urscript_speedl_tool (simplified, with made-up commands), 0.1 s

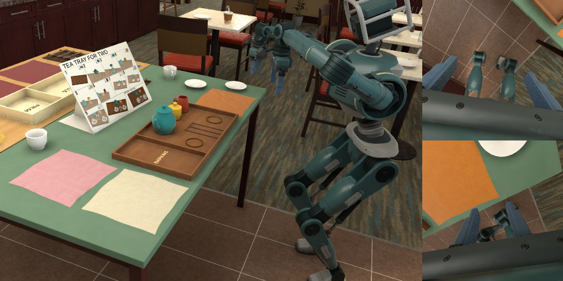R 278 665 1922, -5 100 -4, 60 6 80, 43. L 298 551 1449, 0 100 0, -5 0 100, 110. Base. Camera 810, 4 49 87, 100 -8 0

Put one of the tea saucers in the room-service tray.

right: speedl(in_tool([0.037, 0.070, 0.024, 0.41, 0.21, 0.44]), a=5)
right: rq_move(155)
left: speedl(in_tool([0.000, 0.000, 0.000, 0.00, 0.00, 0.00]), a=5)
left: rq_move(0)
set_base([0.000, 0.000, 0.00])
